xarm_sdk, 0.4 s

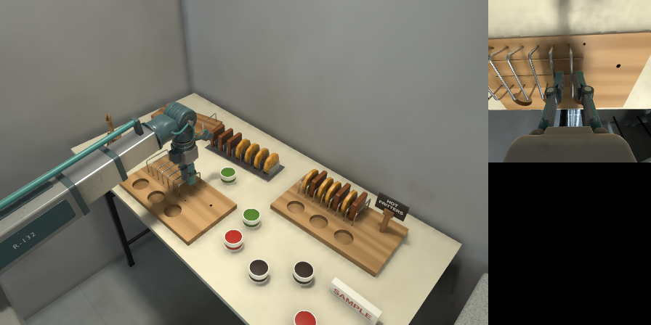R 699 47 853, 0 0 -100, 2 -100 0, 19. Base. Camera 224 -673 1636, 54 54 -65, 70 -71 0
arm.set_servo_cartesian([698.6, 47.3, 852.6, 180.0, -0.2, 1.4])
arm.set_gripper_position(168)
base.move(0.0, 0.0, 0.0)

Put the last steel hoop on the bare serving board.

arm.set_servo_cartesian([699.3, 48.0, 872.3, 180.0, -0.1, 1.4])
base.move(-0.2, 0.0, 0.0)
